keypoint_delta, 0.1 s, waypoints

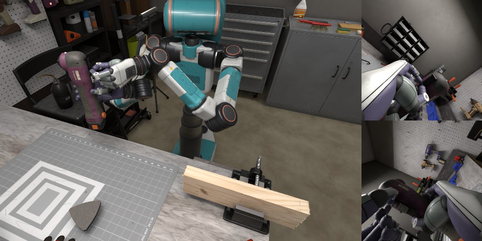R -300 362 580, -29 -34 -89, -95 0 31, 44, tips 15 18 121, 20 80 123, 3 74 123, -13 74 120, -28 93 103. L -272 300 590, -100 2 0, 0 1 100, 0, tips 18 -38 104, 19 -62 105, 7 -33 71, -8 -29 64, -17 -31 57. Camera 634, 1 64 76, 100 -1 0

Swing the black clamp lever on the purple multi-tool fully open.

R502498500487500505515500496t504534489i501485499m501484495r500497500l500500500 L504498500501500501501500501t503481487i503519487m500500500r499499498l501500502
